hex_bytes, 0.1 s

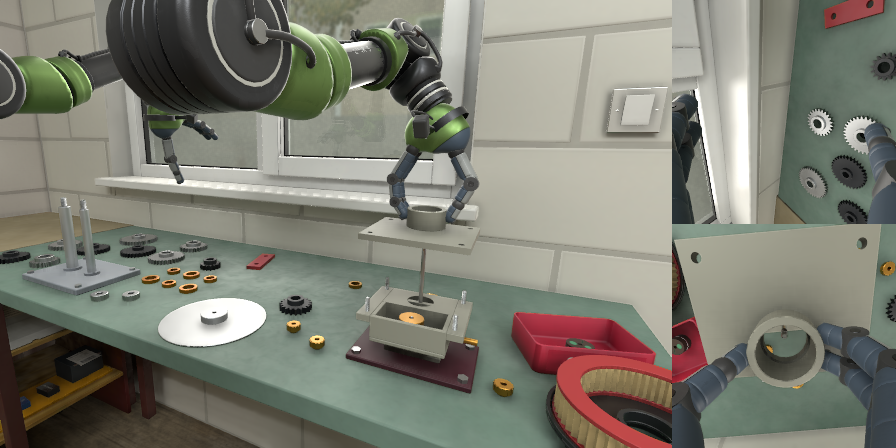R 139 92 536, -6 100 -6, -90 -3 43, 48, tips 0 -33 144, 12 33 147, -12 33 146. L -347 27 915, 28 72 63, -32 69 -65, 126, tips 0 75 145, 12 -74 147, -12 -74 147. Base. Camera 315, 0 21 98, 100 -2 0

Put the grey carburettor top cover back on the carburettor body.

7F67FF8AC800800800BB1800800800800800800800800800800800800800800800000800800800800800800800800800800800800
